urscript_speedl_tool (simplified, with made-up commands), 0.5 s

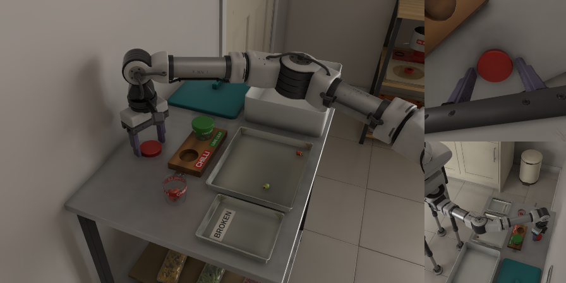R -169 597 748, 0 100 1, -71 1 -71, 68. Base. Camera 616, -1 62 79, 100 1 0

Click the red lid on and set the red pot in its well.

speedl(in_tool([0.001, -0.001, 0.008, 0.00, 0.00, 0.00]), a=5)
rq_move(189)
set_base([0.000, 0.000, 0.000])
